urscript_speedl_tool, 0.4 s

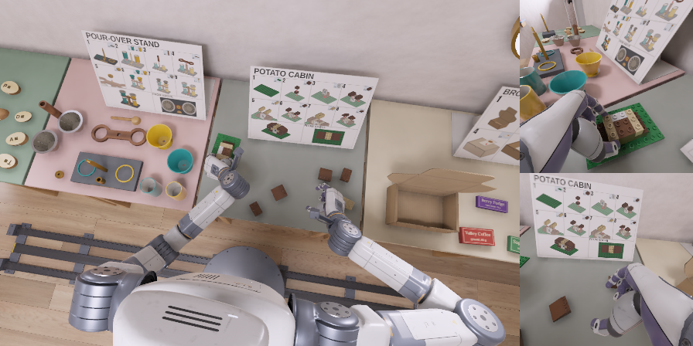R 182 968 180, -41 88 21, 46 0 89, 39, tips 15 9 124, 15 84 125, 6 43 74, -10 40 66, -21 39 59. L -144 1060 351, 15 84 52, 96 0 -28, 27, tips 16 -18 124, 16 -74 125, 6 -45 63, -10 -43 56, -22 -42 51. Base. Camera 1904, 0 96 27, 100 0 0

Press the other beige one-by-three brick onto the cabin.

speedl(in_tool([0.000, 0.000, 0.000, 0.00, 0.00, 0.00]), a=5) # right
rq_move(150) # right
set_thumb([0.000, 0.000, 0.000]) # right
set_index([0.000, 0.000, 0.000]) # right
set_middle([0.000, 0.000, 0.000]) # right
set_ring([0.000, 0.000, 0.000]) # right
set_little([0.000, 0.000, 0.000]) # right
speedl(in_tool([-0.007, 0.000, 0.011, 0.00, 0.00, 0.00]), a=5) # left
rq_move(224) # left
set_thumb([0.000, -0.005, -0.002]) # left
set_index([0.000, 0.003, -0.003]) # left
set_middle([0.000, 0.000, 0.000]) # left
set_ring([0.000, 0.000, 0.000]) # left
set_little([0.000, 0.000, 0.000]) # left
set_base([0.000, 0.000, 0.000])
